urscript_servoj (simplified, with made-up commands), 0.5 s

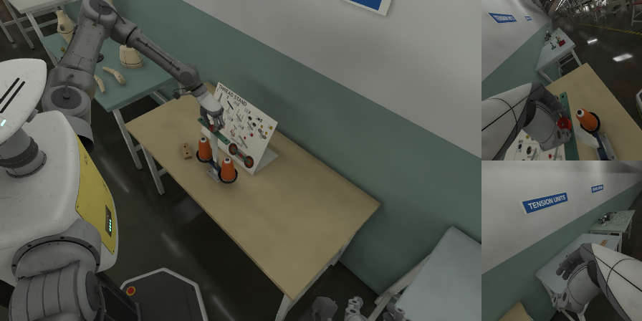R joints -3 80 18 134 56 -62 106, 565 -428 638, 51 57 -65, 74 -67 0, 36, tips 14 24 134, 26 77 136, 7 77 135, -11 43 71. L joints 71 93 -101 115 120 -22 -47, 511 424 325, 1 0 -100, -57 82 0, 20, tips 15 -31 134, 25 -66 135, 6 -68 135, -11 -46 60. Torso joints 925. Base. Camera 307 -472 1192, 22 60 -77, 94 -35 0
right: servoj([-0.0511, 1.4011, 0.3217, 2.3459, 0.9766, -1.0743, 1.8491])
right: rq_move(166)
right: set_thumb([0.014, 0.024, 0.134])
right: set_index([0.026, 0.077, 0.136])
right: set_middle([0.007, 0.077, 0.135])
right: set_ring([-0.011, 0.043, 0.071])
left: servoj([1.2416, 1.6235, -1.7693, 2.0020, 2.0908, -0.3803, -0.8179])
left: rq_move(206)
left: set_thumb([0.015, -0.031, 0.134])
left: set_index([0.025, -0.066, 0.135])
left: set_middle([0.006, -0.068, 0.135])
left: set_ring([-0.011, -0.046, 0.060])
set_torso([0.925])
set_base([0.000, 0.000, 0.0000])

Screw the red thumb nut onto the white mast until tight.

right: servoj([-0.0533, 1.3988, 0.3212, 2.3463, 0.9742, -1.0732, 1.8482])
right: set_middle([0.007, 0.076, 0.135])
left: servoj([1.1149, 1.4448, -1.4705, 1.6880, 2.3438, -1.0772, -1.6675])
left: rq_move(242)
left: set_thumb([0.018, -0.067, 0.118])
left: set_index([0.022, -0.048, 0.128])
left: set_middle([0.005, -0.048, 0.125])
set_torso([0.926])
set_base([0.000, 0.000, -0.0004])
